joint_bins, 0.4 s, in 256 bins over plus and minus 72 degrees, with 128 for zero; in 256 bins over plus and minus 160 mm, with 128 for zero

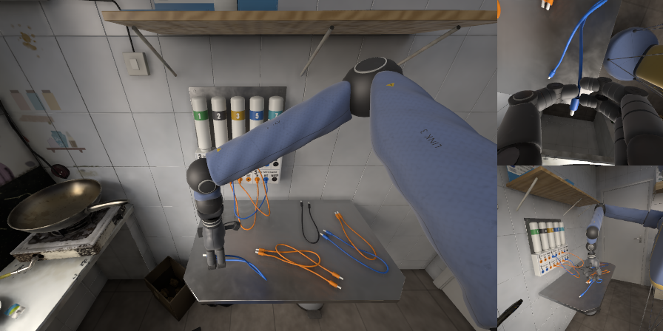R joints 109 0 -112 117 -62 8 9, 522 170 157, 0 -1 -100, -96 -28 0, 0, tips 0 -14 159, 15 9 160, -15 9 160. Torso joints 713. Base. Head 7 31. Camera 146 10 773, 85 11 -52, 13 -99 0

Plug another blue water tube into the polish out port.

117 128 117 128 133 114 126 0 128 128 128 128 128 128 128 128 128 127 128 128 128 128 128
